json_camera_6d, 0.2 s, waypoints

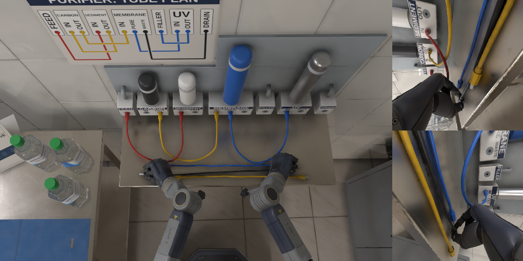R 333 127 1222, 71 14 68, -7 -96 28, 1, tips 13 34 125, 17 57 126, 7 44 67, -9 40 59, -21 39 54. L -167 150 1213, -71 22 67, 3 96 -27, 0, tips 13 -35 125, 18 -57 126, 6 -43 65, -10 -41 58, -21 -40 53. Base. Camera 1212, 0 -32 -95
{"right": {"position": [0.333, 0.127, 1.222], "rotation": [-0.696, 0.248, 0.674, -0.073, -0.958, 0.278], "gripper": 0.001, "thumb": [0.013, 0.034, 0.125], "index": [0.017, 0.057, 0.126], "middle": [0.007, 0.044, 0.067], "ring": [-0.009, 0.040, 0.059], "little": [-0.021, 0.039, 0.054]}, "left": {"position": [-0.167, 0.150, 1.213], "rotation": [0.701, 0.172, 0.692, 0.035, 0.961, -0.274], "gripper": 0.000, "thumb": [0.013, -0.035, 0.125], "index": [0.018, -0.057, 0.126], "middle": [0.006, -0.043, 0.065], "ring": [-0.010, -0.041, 0.058], "little": [-0.021, -0.040, 0.053]}, "base": [0.000, 0.000, 0.000]}

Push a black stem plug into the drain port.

{"right": {"position": [0.334, 0.127, 1.222], "rotation": [-0.696, 0.250, 0.673, -0.073, -0.957, 0.280], "gripper": 0.000, "thumb": [0.016, 0.048, 0.120], "index": [0.018, 0.044, 0.121], "middle": [0.007, 0.044, 0.067], "ring": [-0.010, 0.040, 0.060], "little": [-0.021, 0.039, 0.054]}, "left": {"position": [-0.166, 0.151, 1.215], "rotation": [0.702, 0.176, 0.690, 0.034, 0.960, -0.279], "gripper": 0.000, "thumb": [0.018, -0.064, 0.112], "index": [0.022, -0.028, 0.112], "middle": [0.006, -0.044, 0.063], "ring": [-0.010, -0.041, 0.058], "little": [-0.021, -0.041, 0.052]}, "base": [0.000, 0.000, 0.000]}
